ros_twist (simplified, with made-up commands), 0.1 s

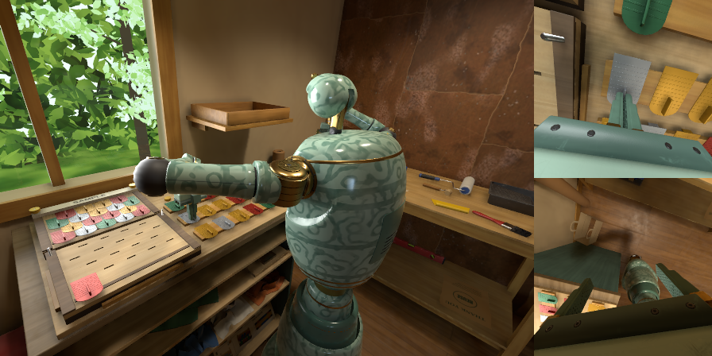R 337 -431 240, 0 1 -100, -86 -50 -1, 110. L 471 298 46, 0 0 -100, 1 -100 0, 3. Base. Camera -266 687 567, 62 -68 -40, -72 -69 6

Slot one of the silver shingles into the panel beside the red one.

right_twist: {linear: {x: 0.000, y: 0.000, z: 0.000}, angular: {x: 0.00, y: 0.00, z: 0.00}}
right_gripper: {position: 0.110}
left_twist: {linear: {x: 0.000, y: 0.004, z: 0.053}, angular: {x: 0.00, y: 0.00, z: 0.00}}
left_gripper: {position: 0.000}
cmd_vel: {linear: {x: 0.000, y: 0.000}, angular: {z: 0.00}}
